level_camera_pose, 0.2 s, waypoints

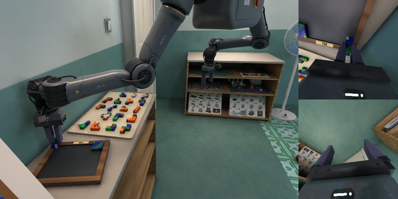R 419 452 1325, 0 100 0, -72 0 -69, 94. L -367 419 592, 0 100 0, -99 0 -12, 19. Base. Camera 481, -1 40 91, 100 2 0
R605613581500600500428500431094 L408605398500600500401500488019 B500500500

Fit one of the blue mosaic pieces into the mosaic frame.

L408605395500600500400500496009
